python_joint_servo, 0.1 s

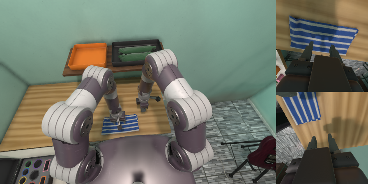R joints -19 34 34 100 1 13 -72, 386 -79 883, 0 0 -100, 100 0 0, 40. L joints -21 32 52 96 -49 0 69, 321 92 824, -1 1 -100, 0 -100 -1, 57. Torso joints 779. Base. Head -6 56. Camera 13 -7 1643, 55 -5 -83, -10 -100 0
right.servo_j([-0.324, 0.591, 0.590, 1.739, 0.013, 0.219, -1.258])
right.gripper.move(0.040)
left.servo_j([-0.358, 0.563, 0.904, 1.681, -0.850, 0.004, 1.211])
left.gripper.move(0.057)
torso.move(0.779)
base.move(0.000, 0.000, 0.000)
head.move(-0.099, 0.980)

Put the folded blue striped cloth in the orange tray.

left.servo_j([-0.359, 0.581, 1.025, 1.542, -0.844, 0.004, 1.206])
head.move(-0.097, 0.979)
